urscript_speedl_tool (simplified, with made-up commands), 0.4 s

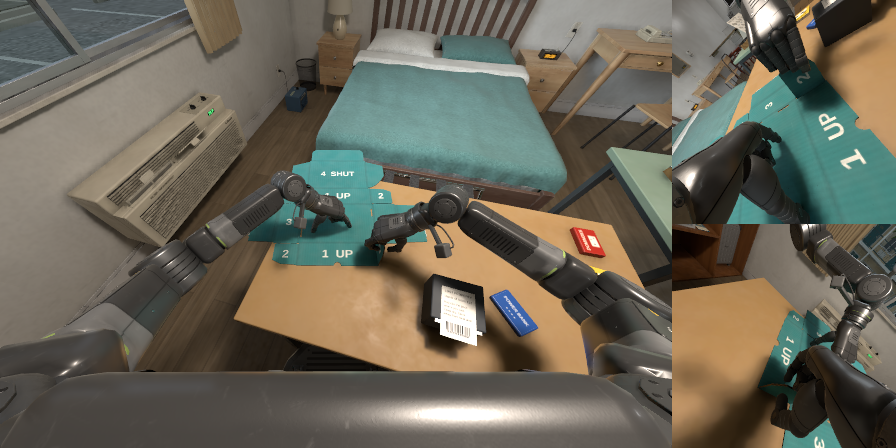R 131 556 300, 0 100 0, -100 0 9, 8, tips 17 30 106, 18 64 108, 6 43 73, -10 40 66, -21 39 59. L -11 598 405, 1 100 1, -99 2 -16, 74, tips 15 15 122, 15 -103 124, 6 -44 75, -10 -40 66, -21 -39 60. Base. Head 0 54. Camera 1410, 0 82 57, 100 0 0

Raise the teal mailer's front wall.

right: speedl(in_tool([0.001, 0.001, 0.006, 0.00, 0.00, 0.00]), a=5)
right: rq_move(250)
right: set_thumb([0.000, 0.011, -0.001])
right: set_index([0.001, -0.012, -0.001])
right: set_middle([0.000, 0.000, -0.003])
right: set_ring([0.000, 0.000, 0.000])
right: set_little([0.000, 0.000, 0.000])
left: speedl(in_tool([0.001, 0.000, -0.001, 0.00, 0.00, 0.00]), a=5)
left: rq_move(99)
left: set_thumb([0.000, 0.000, 0.000])
left: set_index([0.000, 0.000, 0.000])
left: set_middle([0.000, 0.000, 0.000])
left: set_ring([0.000, 0.000, 0.000])
left: set_little([0.000, 0.000, 0.000])
set_base([0.000, 0.000, 0.000])
set_head([0.00, 0.00])
